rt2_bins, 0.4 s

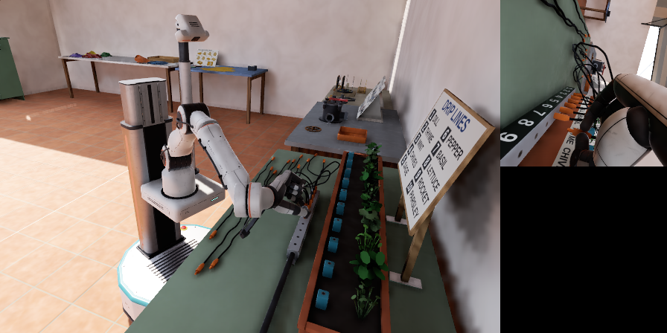R 712 45 901, 53 71 -46, -78 63 7, 0, tips 25 52 155, 26 77 157, 9 64 89, -15 61 79, -31 59 72. Base. Camera 1108 -687 1420, -60 68 -43, 74 67 3

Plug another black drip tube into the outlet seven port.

0 128 128 128 128 128 128 255 128 128 128 128 128 128 128 128 128 128 128 128 128 128 128 128 128 128
